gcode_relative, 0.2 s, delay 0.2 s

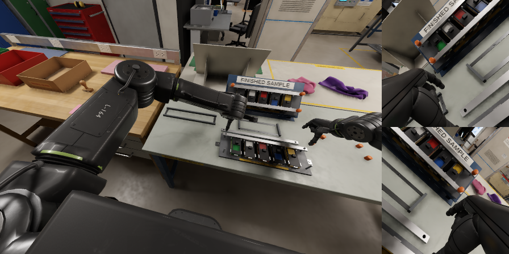R 549 -407 964, 0 0 -100, 100 0 0, 53, tips 13 -6 104, 12 84 105, 5 36 63, -8 34 55, -18 33 50. L 548 -66 965, 0 0 -100, -100 0 0, 53, tips 13 6 104, 13 -82 104, 5 -37 62, -8 -34 55, -18 -33 50. Base. Camera 127 14 1426, 60 14 -79, 22 -97 0

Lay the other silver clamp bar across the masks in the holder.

T1 G91 G1 X2.3 Y-2.5 Z-19.4 A0.0 B0.0 C0.0 S24.2
T1 M100 (thumb) 1.2 7.7 -1.3
T1 M100 (index) 1.0 -8.6 -3.4
T2 G91 G1 X2.8 Y3.3 Z-19.6 A0.0 B0.0 C0.0 S23.8
T2 M100 (thumb) 1.2 -6.9 -1.5
T2 M100 (index) 1.1 7.7 -0.3
